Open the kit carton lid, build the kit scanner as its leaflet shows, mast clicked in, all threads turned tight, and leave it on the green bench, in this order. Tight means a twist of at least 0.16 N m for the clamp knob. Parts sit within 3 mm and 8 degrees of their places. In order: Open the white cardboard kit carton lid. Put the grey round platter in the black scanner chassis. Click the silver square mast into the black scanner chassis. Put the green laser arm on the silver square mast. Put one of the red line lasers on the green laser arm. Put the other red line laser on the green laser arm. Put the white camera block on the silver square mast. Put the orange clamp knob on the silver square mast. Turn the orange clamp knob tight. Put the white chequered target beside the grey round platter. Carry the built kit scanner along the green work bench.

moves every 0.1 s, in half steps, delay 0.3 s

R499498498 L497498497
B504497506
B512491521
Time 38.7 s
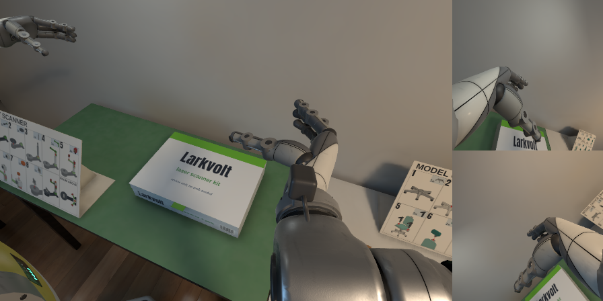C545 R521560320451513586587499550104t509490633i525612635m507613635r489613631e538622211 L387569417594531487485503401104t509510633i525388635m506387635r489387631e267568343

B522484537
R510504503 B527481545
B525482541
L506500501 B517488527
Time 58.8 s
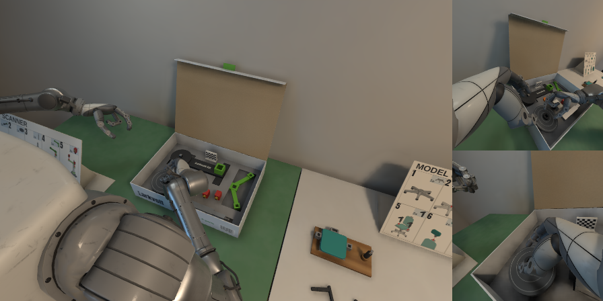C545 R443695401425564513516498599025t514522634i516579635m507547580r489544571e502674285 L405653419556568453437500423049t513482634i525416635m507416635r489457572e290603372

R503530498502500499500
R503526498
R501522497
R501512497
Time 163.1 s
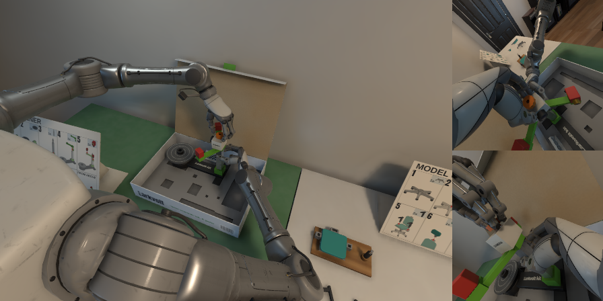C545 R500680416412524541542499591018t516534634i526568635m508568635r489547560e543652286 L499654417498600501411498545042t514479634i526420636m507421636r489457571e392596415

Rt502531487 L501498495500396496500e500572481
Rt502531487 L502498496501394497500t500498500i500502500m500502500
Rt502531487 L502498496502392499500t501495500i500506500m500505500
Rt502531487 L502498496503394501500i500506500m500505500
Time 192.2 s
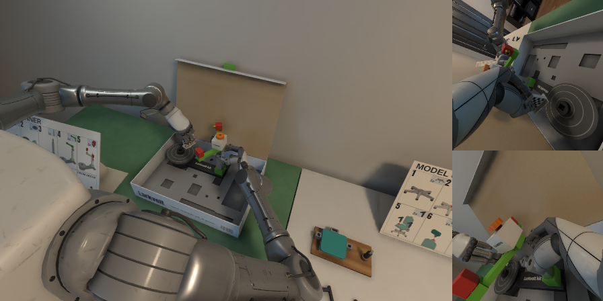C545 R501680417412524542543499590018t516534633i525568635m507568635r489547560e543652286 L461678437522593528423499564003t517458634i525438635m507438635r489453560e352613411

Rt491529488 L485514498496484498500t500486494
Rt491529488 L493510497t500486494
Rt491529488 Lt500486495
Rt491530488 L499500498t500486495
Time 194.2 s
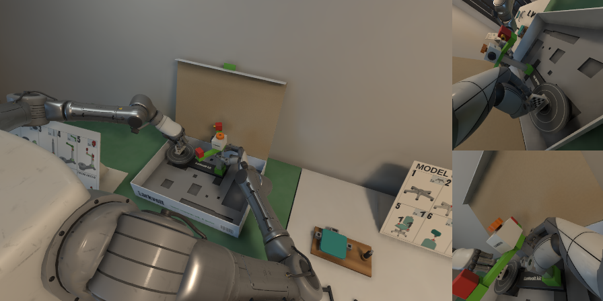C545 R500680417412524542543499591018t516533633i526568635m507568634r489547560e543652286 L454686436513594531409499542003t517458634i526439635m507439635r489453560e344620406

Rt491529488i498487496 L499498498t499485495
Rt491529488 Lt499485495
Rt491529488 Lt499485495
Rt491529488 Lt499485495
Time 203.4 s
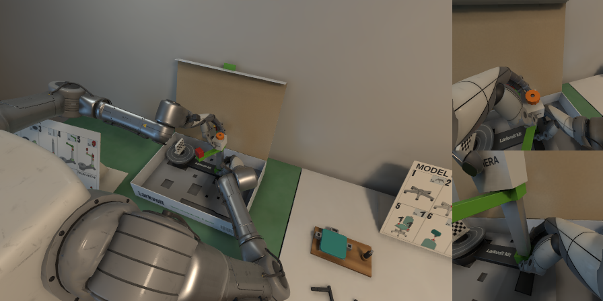C545 R501704416440574529542498591033t515527634i525576636m507576635r489543570e528662290 L498661418549585481461502408047t513483634i526419635m507419635r489457571e374615412

R494472501t504537485r500500497 L508476493t504460487r500500497
R491466501501500502500t504538485i498479494r500501497 L505472492t504461488i498521495m499519494r500500497
R493460500t504538485r500501497 L503466493t503465490i498519496m499518495r500499497e508476509
R493450500t504538485r500501497 L502456492t502468492i498517497m499516496r500499497e504468511
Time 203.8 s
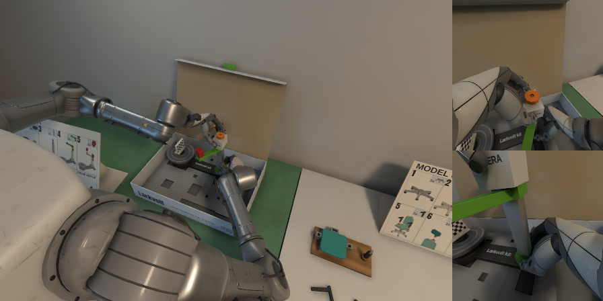C545 R501703416440575529542499591032t515528634i526576635m507576635r489543566e528662289 L499659418549585481461501408045t513481634i526419635m507419635r489457566e375613413

R490440494t504538485 L499446487t502472493i499515497m500514496r500499497e502468511
R486430488t504538484r500501498 L496438477t501475494i499513497m500512496r500499498e502466511
R481426476t504538484 L490434468t501478495i499512498m500511497e502464511
R476424468503496501500t504538485r500502499 L487430459499498498500t501478496r500498499e501466509
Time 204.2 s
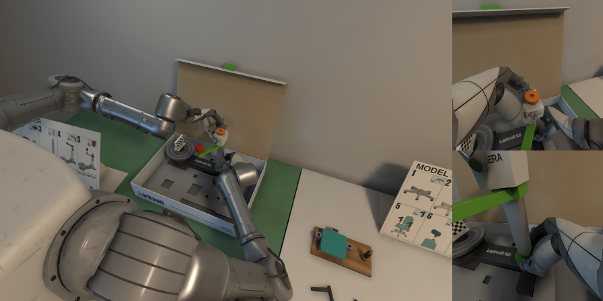C545 R501696415440575529542499591032t515528634i526576635m507576635r489545562e530661289 L499652417549585481461502408046t513481634i525419636m507419635r489456563e375608415

R470434453503490501500t504538485 L481440444499492498500t502470493i499515497m500514496e508476505
R465446442501484502500t504538485 L473454432500486500500t503463490i498518496m499517495
R461462435501478502500t503538485 L468470423500482500500t503461489i498519496
R458474434501474502500t503539485 L469480421500478500500t503460488i498520495m499518494
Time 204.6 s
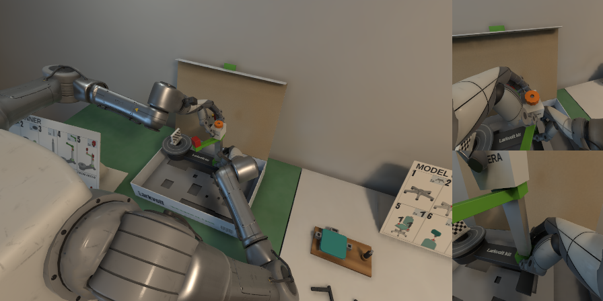C545 R498683409440575528541499591032t515528634i526575635m507576635r489546560e534659284 L496639411550585482463502407046t513482634i526420635m507420635r489454561e374601417

R459482436501474502500t503538485 L468488423500478500500t503460488e540514493
R462482441501478502500t503539485 L471490431500480500500t503462489i499519496m500517495
R470484453501482502500t503539484 L478492448500484500500t502464490i499518496m500516495
R476486468501488502500t503539484 L486494462498490501500t502467492i498516497m500515496
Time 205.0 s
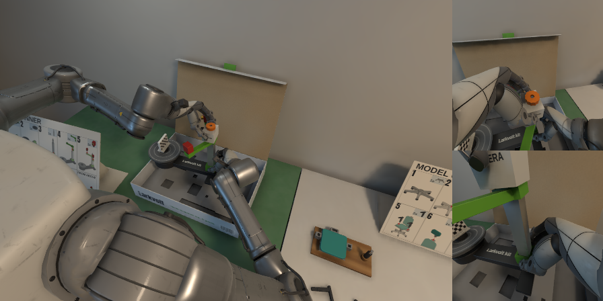C545 R491678395436575519527499596032t515528634i526575635m507576635r489547560e541654275 L489634396552585489477502403046t513482634i525420635m506420635r489453560e379604416

R485488486t503539484 L494496478t502470493i498515497m500514497
R489488497501496502500t503539484 L499498491500498500500t501472494i499514497m500512497
Rt503539484 Lt501474494i499513497
Rt503539484 Lt501475495i499512497m500511497
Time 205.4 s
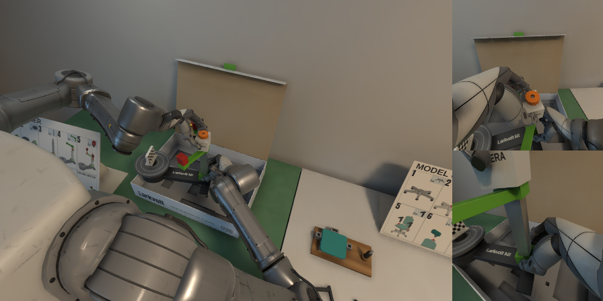C545 R486677386435575512517499599032t515527634i526575635m507575635r489547560e544652271 L485633387553585494487501401046t513482634i526420636m507420635r489453560e384606414

Rt503539484 L500496496t501476495
Rt503539484 Lt501470493i499514497m499513496 B496495498
Rt503539484 Lt502465491i498516497m499515496 B488486496
Rt503539484 Lt503461489i498518496m499517495 B480476493
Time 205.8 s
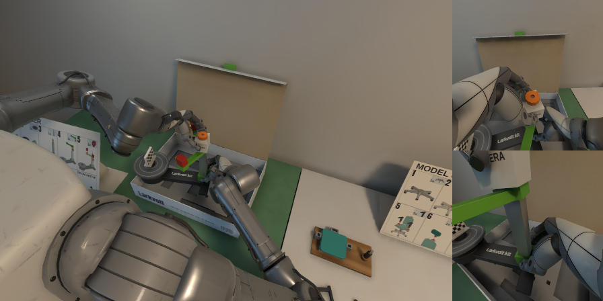C545 R486677386434574511516499599032t515527634i526575635m507575635r489547560e544651272 L485633387552585495488502401046t513483634i526420635m507420635r489453560e385606414

R500488488503500501500t503539484 Lt503460488i498519495m500518494 B473467490
Rt503539484 Lt502461489 B467460487
Rt503539484 Lt502463490i499519496m500517495 B463455486
Rt503539484 Lt502464490i499517496m499516495 B461452485
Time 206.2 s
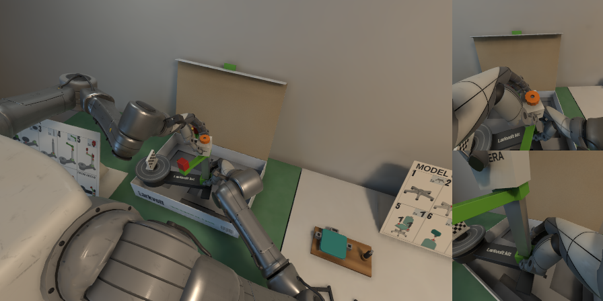C545 R491677377435575512517500599032t515527634i526575635m507575635r489547560e550651258 L489633378553585494486501401046t513482634i525420635m506420635r489453560e394606404

Rt503539484 Lt501466492i498516497m499515496 B460451485
Rt503539484 Lt501469493i498514497m500513497 B461453485
Rt502539484 Lt501471493 B465458486
Rt502539484 Lt500473494i499513497m500512497 B470463488
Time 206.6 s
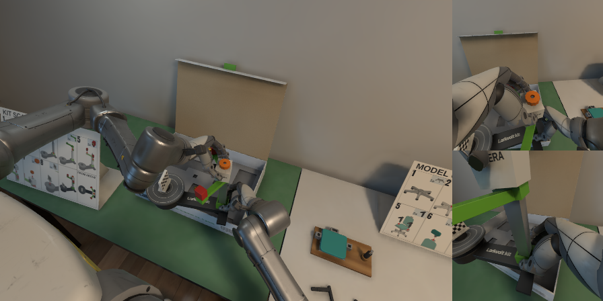C545 R510677346435575515522499598032t515527634i526575635m507575635r489547560e561651228 L508633347552585491481501402046t513482634i526420635m506420635r489453560e411606381

Rt502539484 Lt500474495 B476470491
Rt502539484 Lt500472494 B483480494
Rt502539484 Lt501469493i499514497m500513496 B492490497
Rt502539484 Lt501467492i499515497m500514496
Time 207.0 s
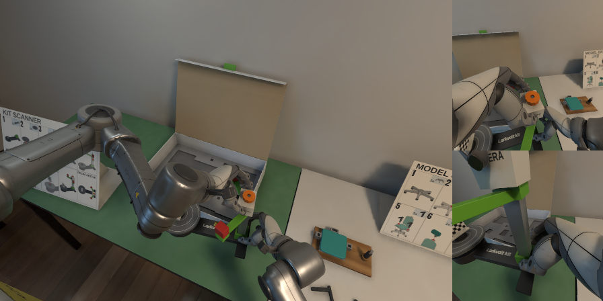C545 R521676325436575518525499597032t515527634i526575635m507575635r489547560e568651205 L520633326552585490478502402046t513482634i525420635m507420635r489453560e424606363

Rt502539484 Lt501465491i499516497m500515496
Rt502539484 Lt501465491
Rt502539484m500481493 Lt501466492
Rt502539484 Lt501468492m499514496
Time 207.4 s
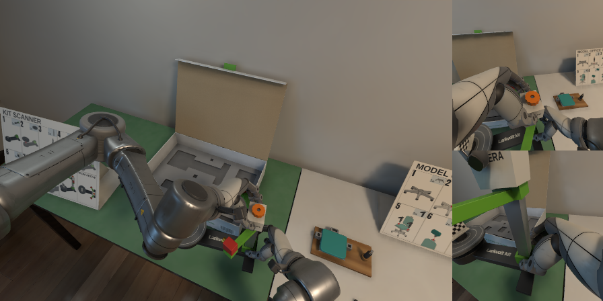C545 R524677321436575518526499597032t515527634i526575635m507575635r489547560e569652202 L522633322552585489478502403046t513483634i526420635m507420635r489453560e425606360

Rt502539484 Lt501469493i498514497
Rt502539485 Lt500471493m499513496
Rt502539484 Lt500471493i499513497m500512496
Rt502539484 Lt500471493
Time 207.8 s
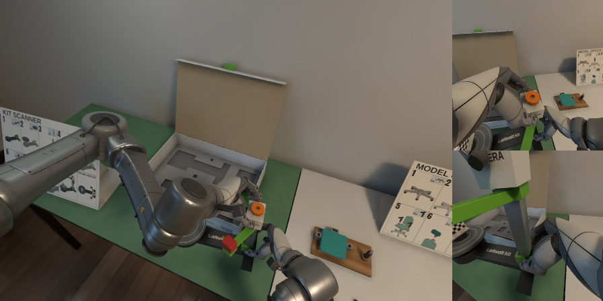C545 R524677321436575518526499597032t515527634i526575635m508576635r489547560e569651201 L522633321552585489477502403046t513483634i526420636m507420635r489453560e426606360

R496498498500500500500t502539484 L496498498t501469493i499514497m500513497
R497508500t502539484 L500510497t501467492i499515497m500514496
R497520502503500500500t502539484 L504528499500502500500t501467492
R492538506t502539484 L504550499t500469493
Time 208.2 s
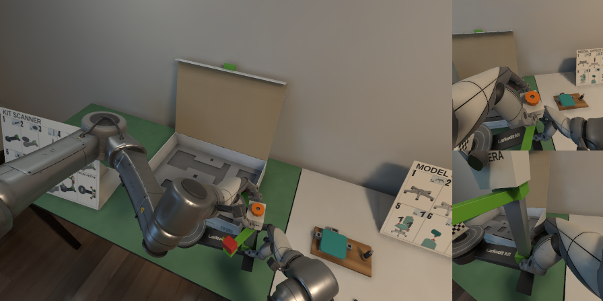C545 R524677321436575518526499597032t515527634i526575635m508575635r489547560e569651201 L522633322552585489477501403046t513483634i526420635m507420635r489453560e426606360

R492560506t502539484 L500570500t500470493i498514497m499513496e483538490
R491566504503498500500t502539484 L498574501500500497500t500470493e482540489
R492556503t502539484 L497568500t500470493e483540488
R491546502t502539484 L499556496t501468492e487532490
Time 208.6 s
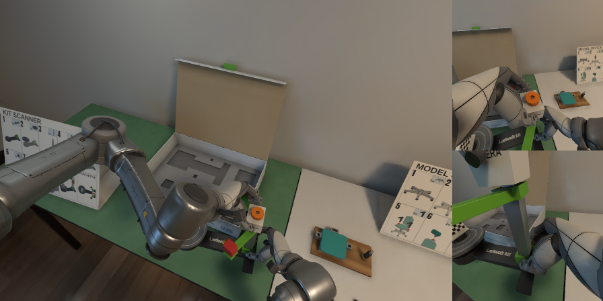C545 R524685322436575518526499596032t515527634i526575635m508575635r489547560e566654201 L522641322551585489477501403046t513483634i526421636m507420635r489453560e423612358

R493536500t502539484 L499546496t501467492i499515497
R493526500t502539484 L500536497t501467492m500514496
R494516502t502539484 L500528497t500468492
R492506503t502539484 L502516496t500468492
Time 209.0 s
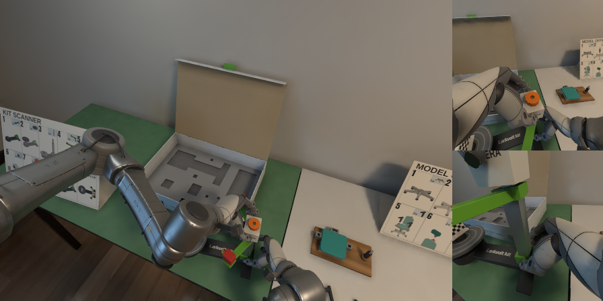C545 R524699322436575518525499597032t515527634i526575635m508575635r489547560e563657201 L522655323552585489477502403046t513483634i525420636m506420635r489453560e420619356

R494502502t502539484 L502512496t500469493
R494502502t502539484 L498510497t500469493m500513497
R496502501t502539484 L493510498t500469493i499514497
R496498501t502539484 L496508498t500470493
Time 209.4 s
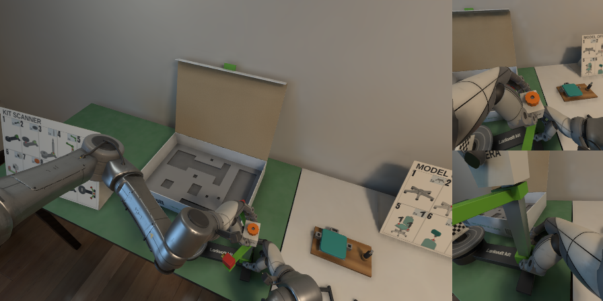C545 R524705322436575518526499597032t515527634i526575635m508575635r489547560e562658201 L522660323552585489477502403046t513483634i526421636m507420635r489453560e419622355

Rt502539484 L498508497t500470493e500498500
Rt502539484 Lt500471493m499513496
Rt502539484 L500504497t500471493
Rt502539484 Lt500470493
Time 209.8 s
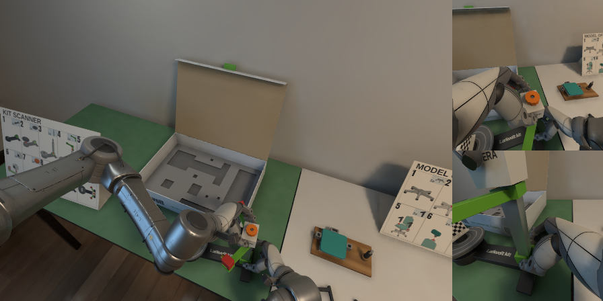C545 R524706322436574518526499597032t515527634i526575635m508575635r489547560e562658201 L521663323552585489477502403046t513482634i526420636m507420635r489453560e418623355

Rt502539484 Lt500468492i498515497m499514496
Rt502539484 Lt500468492
Rt502539484 L499498498t500468492
Rt502539484 Lt500468492
Rt502539484 Lt500468492
Rt502539484m498481492 Lt500468493m500514496
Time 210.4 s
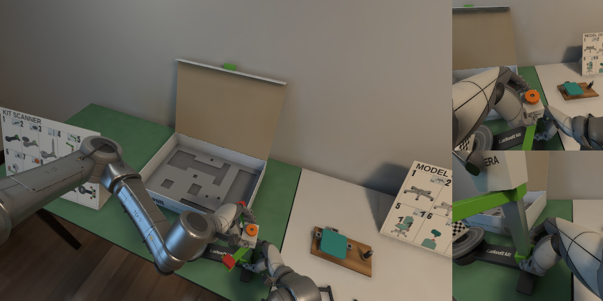C545 R524706322436574518526499597032t515527634i526575635m507575635r489547560e562658201 L521663323552585489477502403046t513482634i526420636m507420635r489453560e418623355

Rt502539484 Lt500468493
R497498500500500500500t502539484 Lt500469493
Rt502539484 Lt500469492
Rt502539484 Lt500469492
Rt502539484 Lt500469492
Rt502539484 Lt500469493
Rt502539484 Lt500469493
Rt502539484 Lt500469493
Rt502539484 Lt500469492
Rt502539484 Lt500469492
Rt501524493i498488497m500488496 Lt499481497i499509498m500509498
Rt500504499i500498499m500498499 Lt500497500i500502500m500502500
Rt500499500i500501500m500501500 Lt500501500i500499500m500499500
hold
Rt500500499i500501500m500501500 Lt500500499i500499500m500499500
Rt500500499i500501500 Lt500501500i500499500m500499500
Rt500497500i500504500m500504500 Lt499503500i500496500m500496500
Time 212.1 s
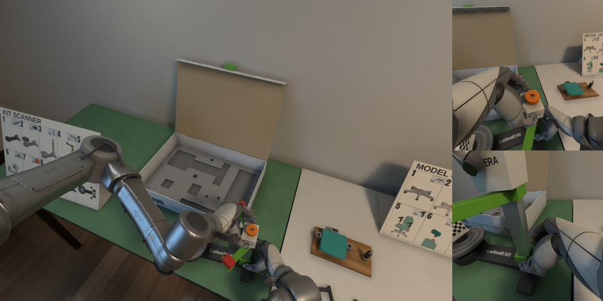C545 R524706322436574518526499597036t514525634i526577636m507577635r489547560e562658201 L521663323552585489477502403050t513485634i526418636m507418636r489453560e418623355

R499498498t499492500i500507500m500507500r500498504 Lt499506500i500492500m500493500r500502504
Rt498490500i500509500m500509500r500499505 Lt499506500i500490500m500491500r500503507
Rt499494500r500499506 Lr500503507
Ri499502500m500502500r500499506 Lt500501500r500501506
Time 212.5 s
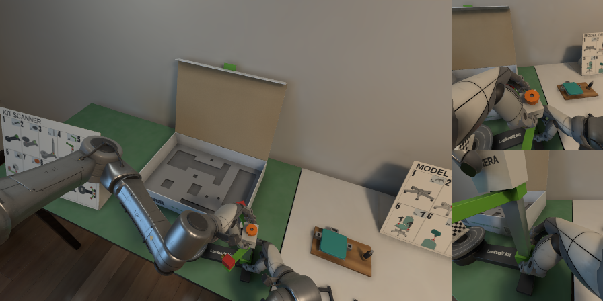C545 R524706322436574518526499597043t514522634i526581636m507581636r489546561e562658201 L521663323552585489477502403057t512488634i526414636m507414636r489454561e418623355

Rr500499505 Lr500500504
R502494499r500498504 L496490498
R509480496r500499502 L492474499
R520468493 L486458501r500500501
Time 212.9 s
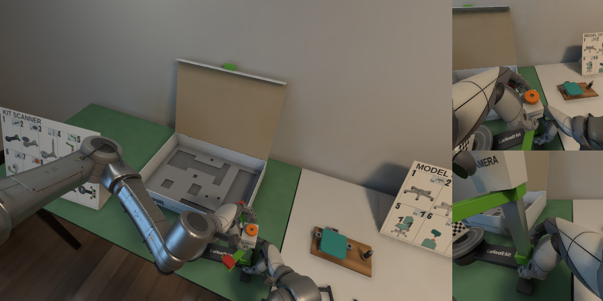C545 R524706322436574518526499597055t513515634i526586636m507587636r489544569e562658201 L521663323552585489477502403067t512491634i526407636m507408636r489457570e418623355

R526462491 L482448503e496468515
R532460489t500497500i500503500m500503500 L481442502e496464518
R535460486t499494500i500506500m500506500 L480442503e495464516
R541464482t499491500i500509500m500509500 L474452512500502507500t500497500i500502500m500503500
